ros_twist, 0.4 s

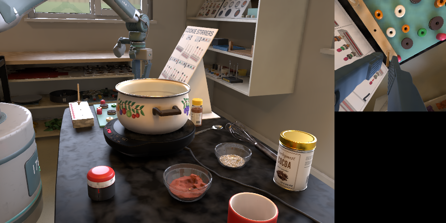R 541 495 115, 1 0 -100, -67 74 0, 16. Base. Camera 284 -710 397, 29 90 -32, 95 -30 2

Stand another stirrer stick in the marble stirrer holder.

twist: {linear: {x: 0.001, y: -0.003, z: -0.013}, angular: {x: 0.00, y: 0.00, z: 0.00}}
gripper: {position: 0.016}
cmd_vel: {linear: {x: 0.000, y: 0.000}, angular: {z: 0.000}}
